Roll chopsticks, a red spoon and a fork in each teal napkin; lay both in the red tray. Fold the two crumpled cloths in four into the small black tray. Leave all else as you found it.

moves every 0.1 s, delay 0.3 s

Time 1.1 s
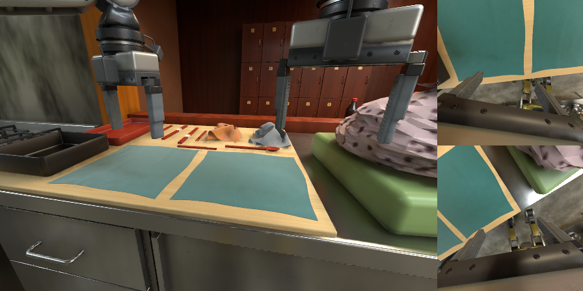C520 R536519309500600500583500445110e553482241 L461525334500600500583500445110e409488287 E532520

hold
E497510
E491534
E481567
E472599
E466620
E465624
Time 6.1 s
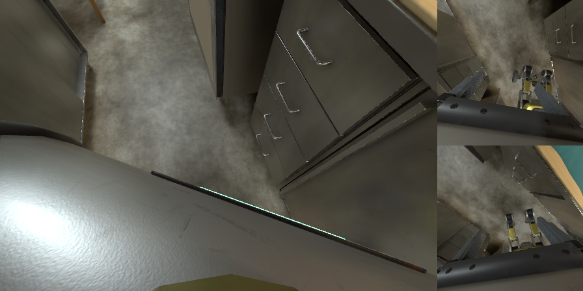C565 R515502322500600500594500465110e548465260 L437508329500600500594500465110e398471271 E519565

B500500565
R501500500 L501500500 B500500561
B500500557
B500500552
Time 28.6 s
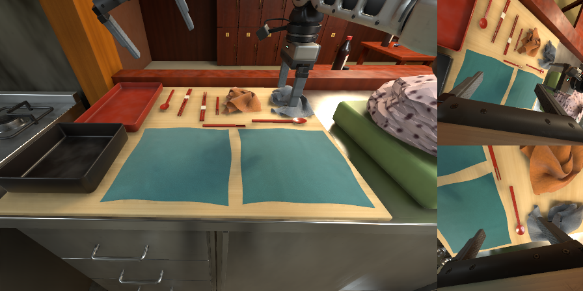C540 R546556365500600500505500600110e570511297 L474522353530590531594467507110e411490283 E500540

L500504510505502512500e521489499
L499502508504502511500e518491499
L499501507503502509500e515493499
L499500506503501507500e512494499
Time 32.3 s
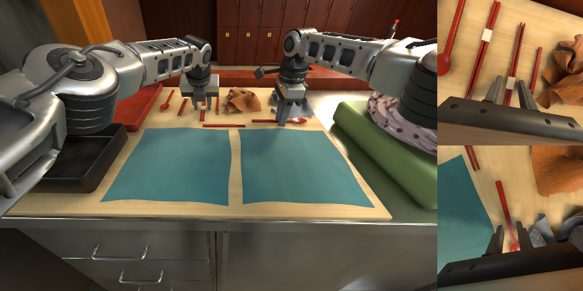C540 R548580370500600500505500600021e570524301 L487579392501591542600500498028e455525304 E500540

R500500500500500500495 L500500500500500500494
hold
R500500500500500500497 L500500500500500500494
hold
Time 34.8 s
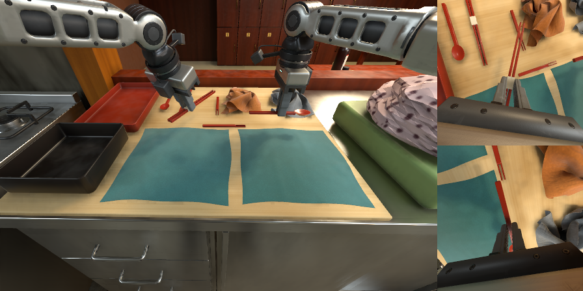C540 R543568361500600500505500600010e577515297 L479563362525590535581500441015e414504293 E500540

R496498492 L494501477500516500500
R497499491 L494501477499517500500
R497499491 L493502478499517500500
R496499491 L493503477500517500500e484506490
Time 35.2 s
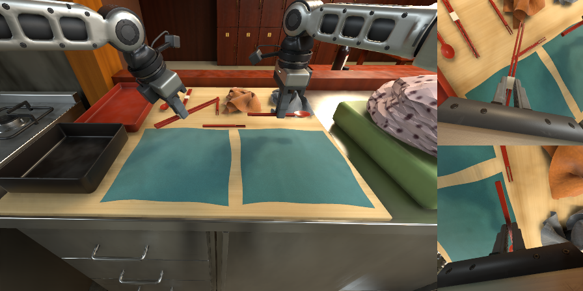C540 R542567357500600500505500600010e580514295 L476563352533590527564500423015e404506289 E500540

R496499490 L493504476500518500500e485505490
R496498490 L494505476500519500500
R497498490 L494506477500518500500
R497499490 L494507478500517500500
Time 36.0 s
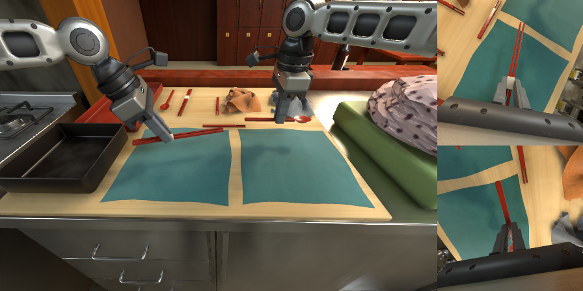C540 R538566348500600500505500600010e584512293 L470568331542590506514500401015e391514282 E500540

R496500489e503495497 L498508489500508500500
R496500488 L498509492500505500500
R495499487 L499511495500504500500
R494500486 L499514497e501501501
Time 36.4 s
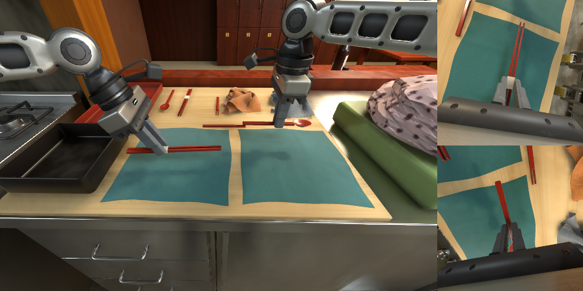C540 R536566344500600500505500600010e586511291 L468571326543590500500500400015e389517281 E500540

R494500485 L499515497500502501500e500503501
R496500487 L500512498e500503501
R497499491 L500509499500501500500
R498500496 L500505500
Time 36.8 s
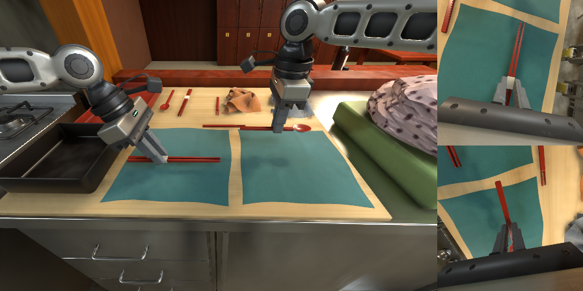C540 R534566337500600500505500600010e588510290 L468577324542591498495500400015e388518281 E500540

hold
hold
hold
L500500500500500500511
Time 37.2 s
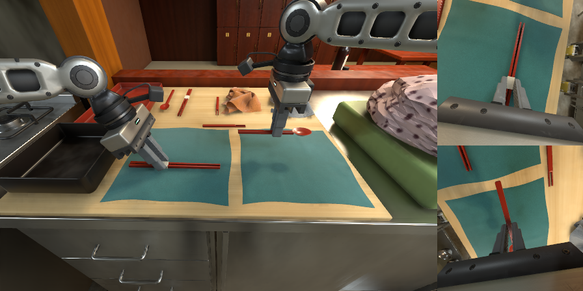C540 R533566336500600500505500600010e589509289 L468579324542591498495500400015e388519281 E500540

hold
hold
hold
hold
hold
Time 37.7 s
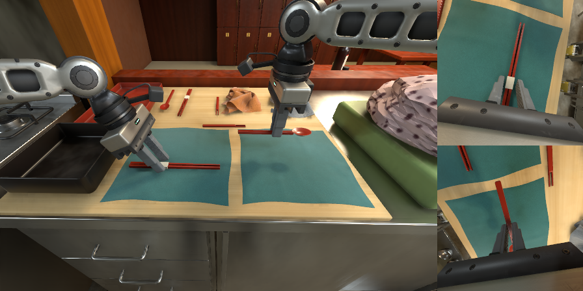C540 R533566336500600500505500600010e589509289 L468579324542591498495500400026e388519281 E500540

R497500499 L498493500
R494500498 L495486500
R489500497 L491479500500500501500
R485500497 L488477500500500502500
R479500496 L485478499500500503500
R473500495e481495507 L483482498500500503500
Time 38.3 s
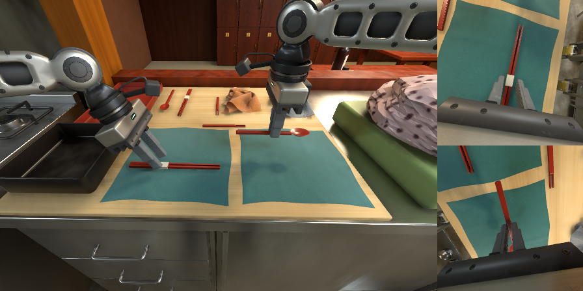C540 R531566335500600500505500600010e587509290 L466573324542591498495500400026e387518279 E500540

R464501493e473494509 L479484496500500504500
R456501492 L476485494500500506500
R452502492 L475486492500500507500e493492486
R452502492 L475488492500500507500
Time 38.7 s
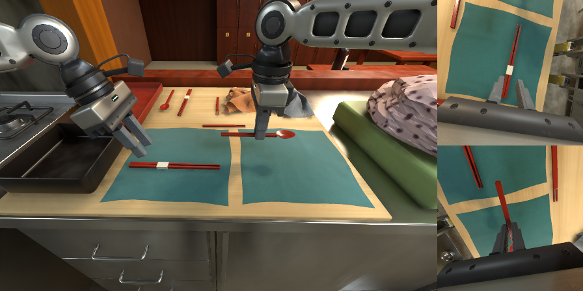C540 R516566333500600500505500600010e579508293 L457564323536593498495500400026e385515275 E500540

R453503492 L477490492500500506500
R454505492e460501505 L480493492500500506500
R454508492e459502503 L482494492500500506500
R457510493e460505502 L484495492500500506500
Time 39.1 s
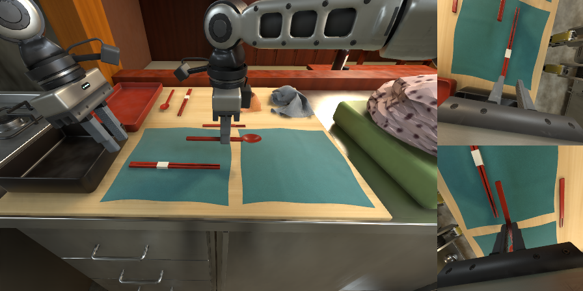C540 R496567330500600500505500600010e563508298 L446559320527596499495500400026e382513270 E500540

R468511495 L486496494500500505500
R480512497 L489496495500500504500
R490513498 L492496496
R496514499 L494497497500500501500
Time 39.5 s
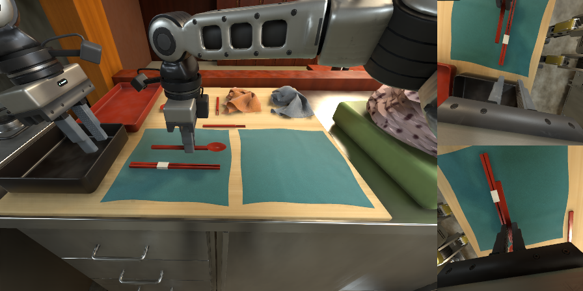C540 R480572327500600500505500600010e547510299 L440557317520598499495500400026e380513266 E500540

R498512500 L495498498500500501500
R499509500 L497498499
L499499499
R500501500
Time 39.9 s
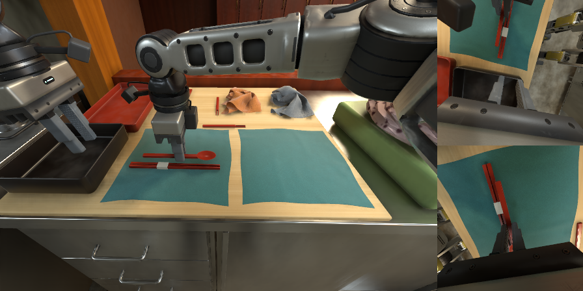C540 R478577327500600500505500600010e544513300 L437556316518598499495500400026e379513264 E500540

hold
hold
R500500500500500500512
hold
hold
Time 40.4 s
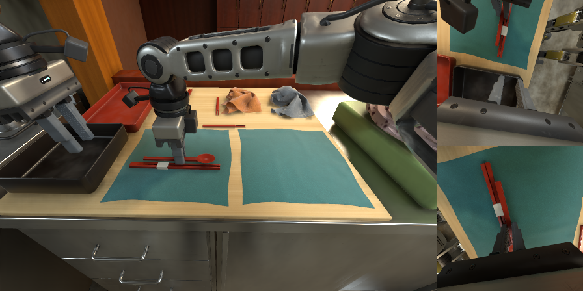C540 R477578327500600500505500600010e544514300 L437556315518598499495500400026e378513264 E500540

hold
hold
hold
R501495500
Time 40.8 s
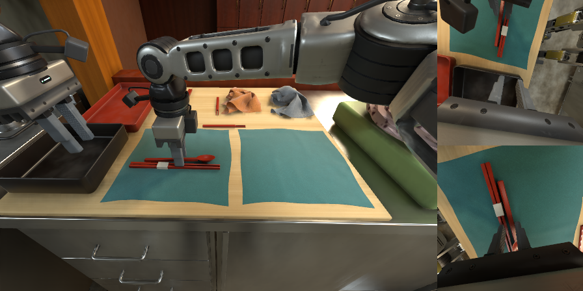C540 R477578327500600500505500600022e544514300 L437556315518598499495500400026e378513264 E500540

R501489501
R501485502500500501500
R502484504
R506486509500500503500
R511489515500500504500
R519492525500499506500e518500502
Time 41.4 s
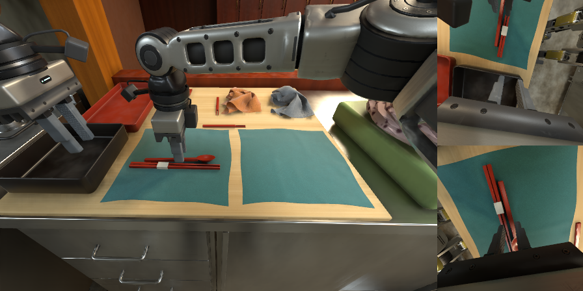C540 R478572328499600500505500600022e545512299 L437556315518598499495500400026e378513264 E500540

R524493534500499507500e520503502
R526495539500499507500e519507502
R526498539500499507500
R524501539500499507500
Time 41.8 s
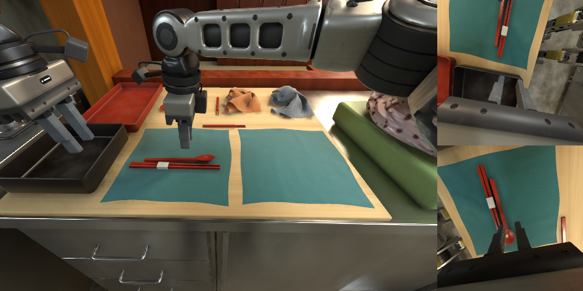C540 R484568336492600500504500600022e552512300 L437556315518598499495500400026e378513264 E500540

R523505539500499506500
R520510537501499505500
R517512533501499505500
R511513522
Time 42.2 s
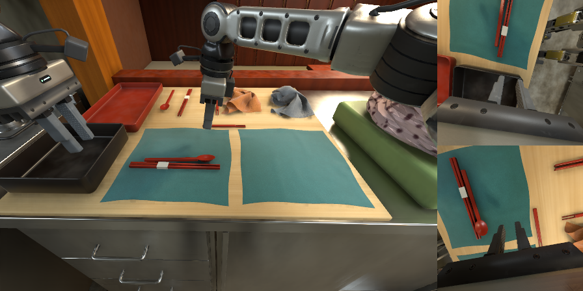C540 R497568355480598500503501600022e556518302 L437556315517598499495500400026e378513264 E500540

R506514512
R502515505
R501515502
R500513501
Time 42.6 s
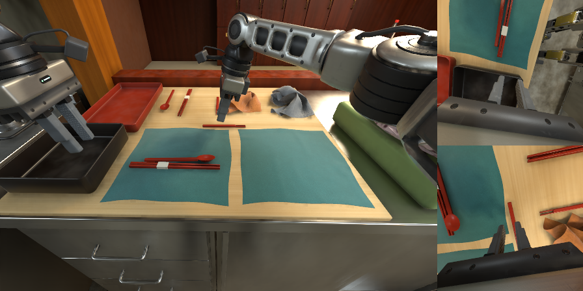C540 R502573364476597500502500600022e553524303 L437556315517598499495500400026e378513264 E500540

R500509501
R500505501
hold
hold
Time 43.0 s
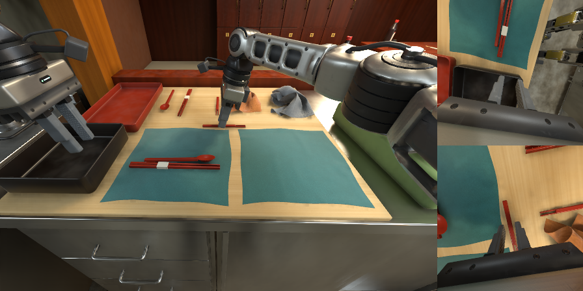C540 R502579365476597500502500600022e553527303 L437556315517598499495500400026e378513264 E500540

R500501500500500500494
hold
R500501500500500500495
hold
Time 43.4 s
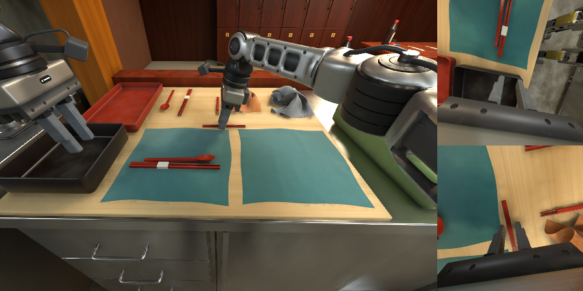C540 R502579365476597500502500600016e553527303 L437556315518598499495500400026e378513264 E500540

R500501500500500500497
hold
R500501500500500500497
hold
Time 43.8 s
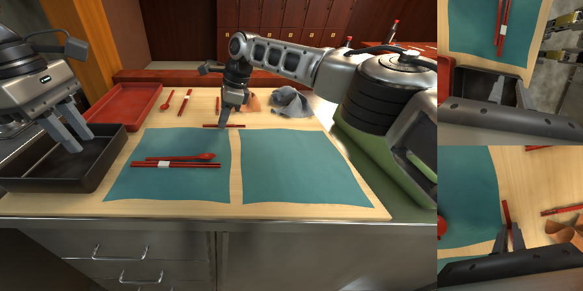C540 R502579365476597500502500600010e553527303 L437556315518598499495500400026e378513264 E500540

hold
R500496500
R499491499e501491498
R498485497
R497483495
R493485488
R488487480
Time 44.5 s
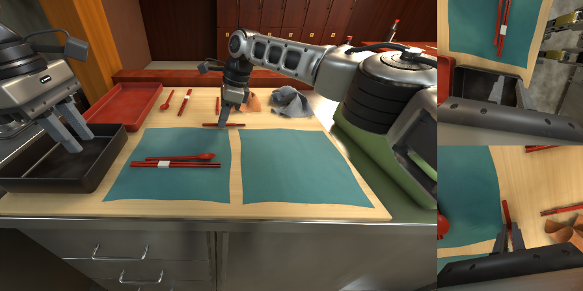C540 R502576364476597501502500600010e553524303 L437556315518598499495500400026e378513264 E500540

R481489469500501501500
R476490461
R475493457500501500500e509486497
R476496458e505486496
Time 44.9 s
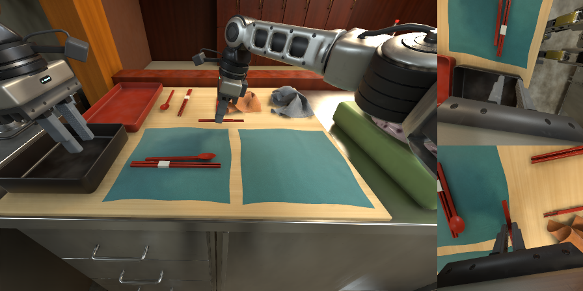C540 R498571358476597501502500600010e558520302 L437556315518598499495500400026e378513264 E500540

R477500457499501500500e502489497
R477503456499501500500e500490497
R478506458
R481507462
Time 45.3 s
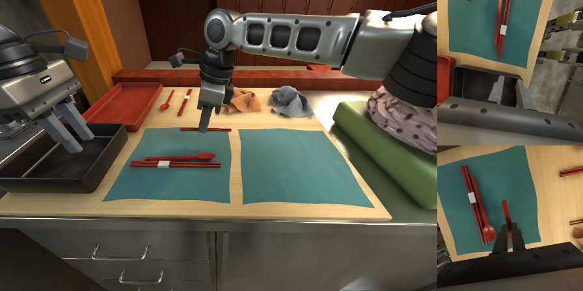C540 R487568340476597501504499600010e561514300 L437556315518598499495500400026e378513264 E500540

R486507473500501500500
R491508484
R495511492
R497513496
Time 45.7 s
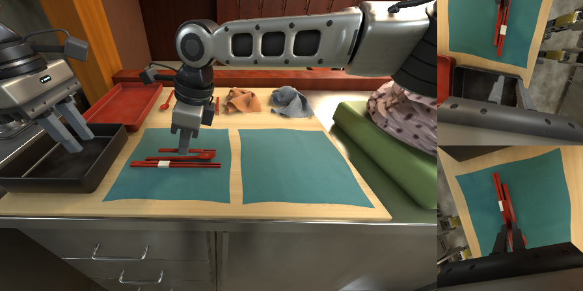C540 R478571323476597502505500600010e559512300 L437556315518598499495500400026e378513264 E500540

R499511498
R499508499
R500505500
hold
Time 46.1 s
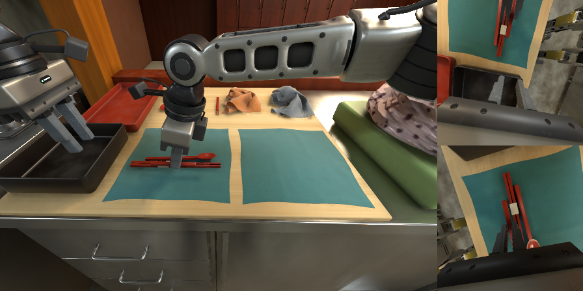C540 R476576320476597502505500600010e558514300 L437556315517598499495500400026e378513264 E500540

hold
hold
R500500500500500500514
hold
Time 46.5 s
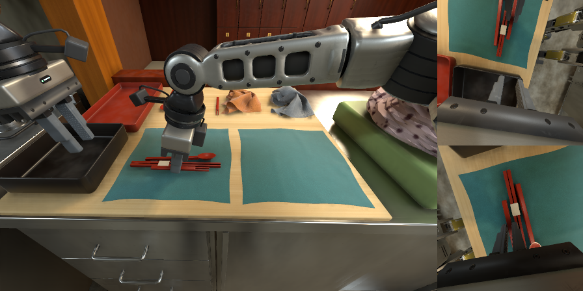C540 R476577320476597502505500600010e558515301 L437556315518598499495500400026e378513264 E500540

hold
hold
hold
hold
R501494500500500500508 L501501499500500501506
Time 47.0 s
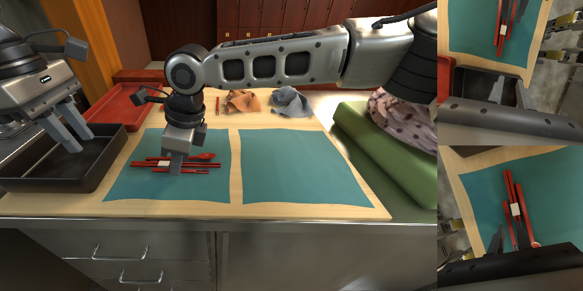C540 R476577320476597502505500600024e558515301 L437556315518598499495500400026e378513264 E500540

R502489499500500499500 L503503499
R503486498500500498500 L505505497500500502500
R505485496500500497500e499487496 L507508496500500503500
R513488490500500494500 L514511494500500504500
R522493483499500491500 L522515492500500506500
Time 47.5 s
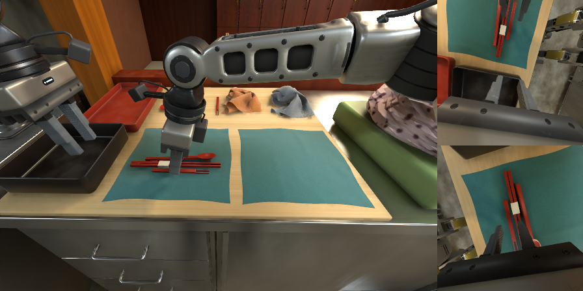C540 R477573319478598501505500600032e558513300 L439557314515599499495500400032e379513265 E500540

R528497479499500490500 L526520491500500507500
R528500478500500490500 L526524491501500507500e516490519
R523507481500500491500 L522526492501500506500
R516513486499500492500 L518526493500500505500
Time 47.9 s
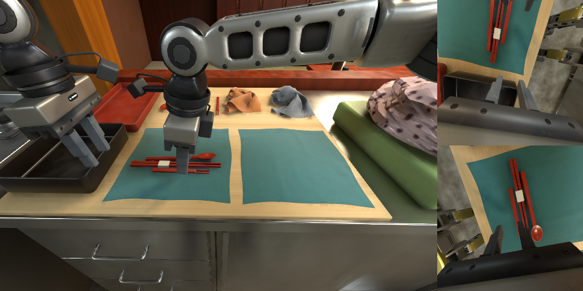C540 R486570312490600501505500600032e561507298 L448565311506600499495500400032e383511271 E500540

R509516492499500495500 L511523496
R503515496e498502501 L505518499
R501514499 L501514500
R501512500 L500512499
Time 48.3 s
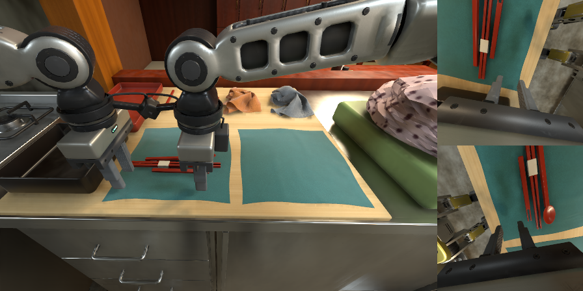C540 R492575306500600500505500600032e562506297 L454575308500600500495500400032e389509278 E500540

R500510500 L500510500
R500507500 L500507500
hold
hold
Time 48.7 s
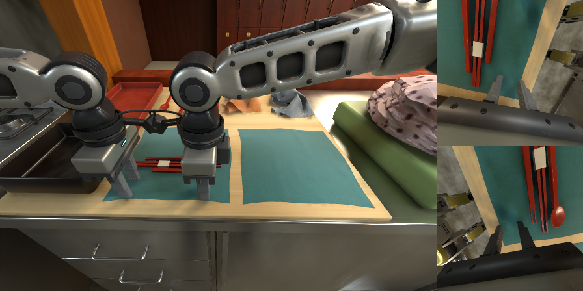C540 R492580306500600500505500600032e562507298 L454580308500600500495500400032e390511279 E500540

R500502500500500500495 L500502500500500500495
hold
R500502500500500499495 L500502500500500500495
R500502501500500499495
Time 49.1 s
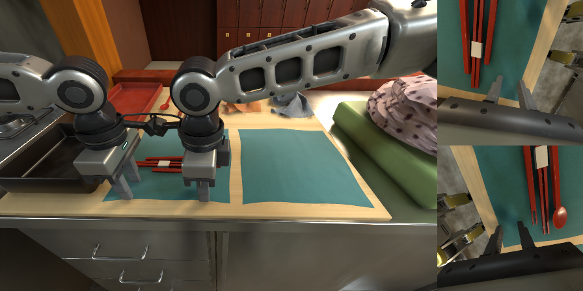C540 R492580306500600500505500600027e562508298 L454580308500600500495500400027e390512279 E500540

R500502501500500500495 L500502501500500500495
R500502501500500500495
R500502500500500500495 L500502500500500500495
R500502500500500500495
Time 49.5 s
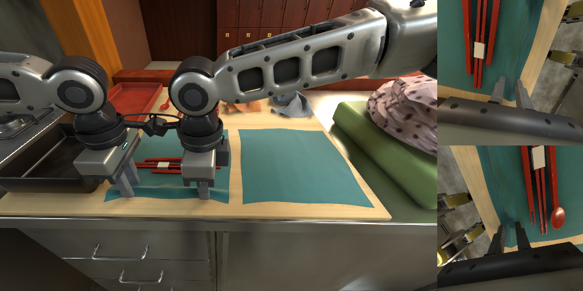C540 R492580306500600500506500600019e562508298 L455580308500600500495500400017e390512280 E500540

R500502500500499500496 L499502500500501500496
R501502501500499500497
R501502501500500500497 L499502501500500500497
hold
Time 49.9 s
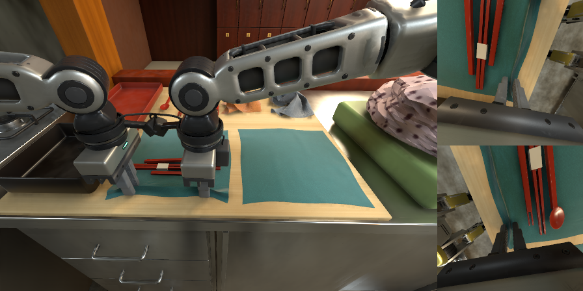C540 R492580306500600500505500600008e562508298 L454580308500600500495500400007e389512279 E500540

R500502501500500500497
hold
L500502500500500501497
hold
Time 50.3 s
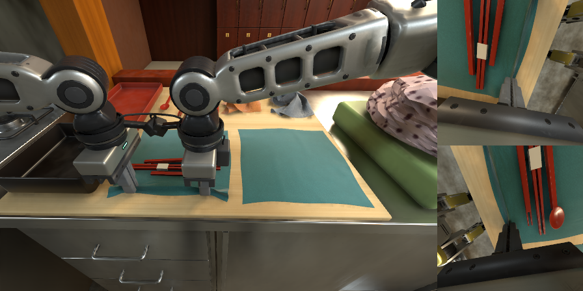C540 R492580306500600500505500600002e562508298 L454580308500600500495500400002e389512279 E500540

hold
R500502500500500500504 L499502500500500500504
hold
hold
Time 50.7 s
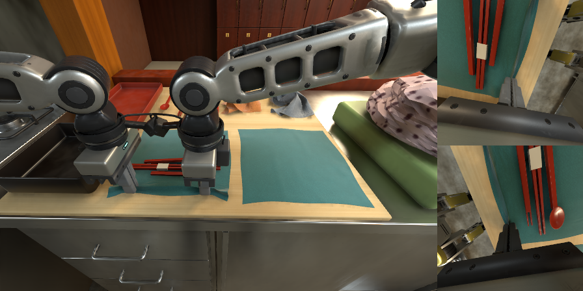C540 R492580306500600500505500600002e562508298 L455580308500600500495500400002e390511280 E500540

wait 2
R500498501498500500500 L500498501498500500500
R500494502496500500500 L500494502496500500500
R500489504494500500500 L500488504494500500500
R500485505493500500500 L500485505493500500500e507492504
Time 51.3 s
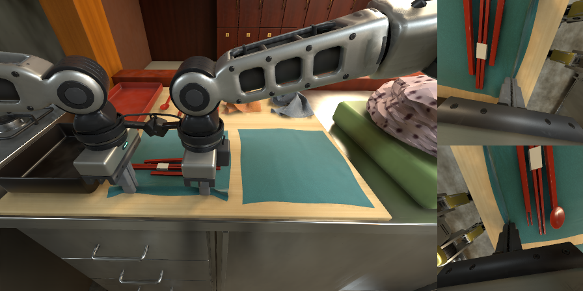C540 R492580306500600499505501600002e562508298 L454580308500600499495499400002e390511280 E500540

R500486507493500500500 L500486507492500500500
R501489509492500500500 L500489509492500501500
R501491512491500500500 L500491512491500501500
R500492514491500500500 L501492514491500500500
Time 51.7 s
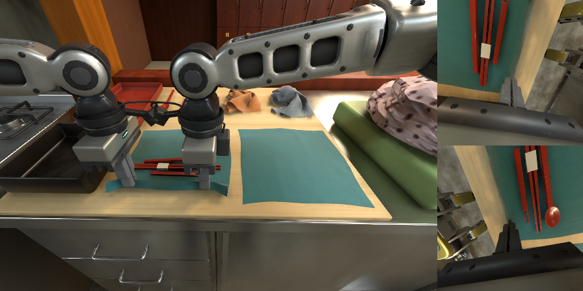C540 R492574309499599490505510599002e562509298 L455574310500599489495489401002e392509281 E500540

R500495515490500500500 L501496515491500500500
R500499515490500501500 L500499516491500500500
R501502516490500501500 L500501517490500500500
R501503516491500500500 L501503516490500501500
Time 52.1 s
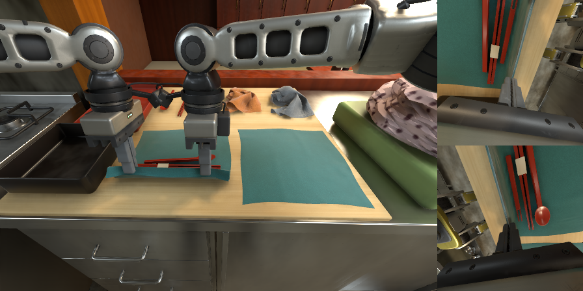C540 R493571313499597478505522597002e560513300 L455571315499597478495478403002e398510286 E500540

R500504514492500500500 L500505513492500501500
R500505511494500500500 L500505511494500500500
R500505508496500500500 L500505508495500500500
R500505506497500500500e492503500 L500505506496500500500
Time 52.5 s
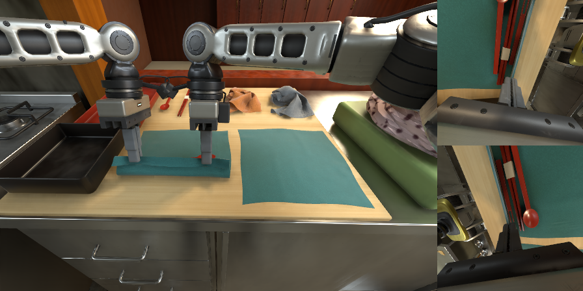C540 R493572321498593462505538592002e554518302 L455572323498593462495462408002e406513293 E500540

R500504505497500500500 L500504504
R500502503 L500503503499500500500
R500502501
hold
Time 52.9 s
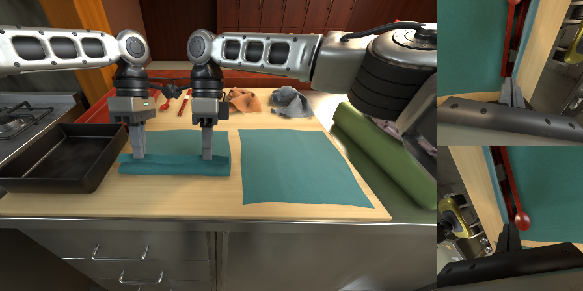C540 R493574323498590457505543590002e550521302 L455574325498590457495457410002e409515295 E500540

R500500500
hold
R500500500499500500500
R500500502 L500500502499500500500
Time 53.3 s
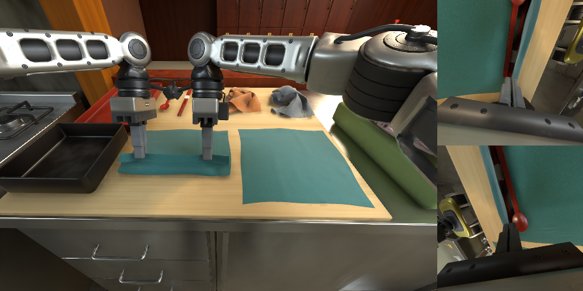C540 R493574324498590457505543590002e550521302 L455574326498590457495457410002e410515296 E500540

R500500503499500501500 L500501503498500500500e506498503
R500500505499501502500 L500502505497500500500
R501500507499501502500 L501501506497500500500
R501500508499501502500 L501502507497500500500
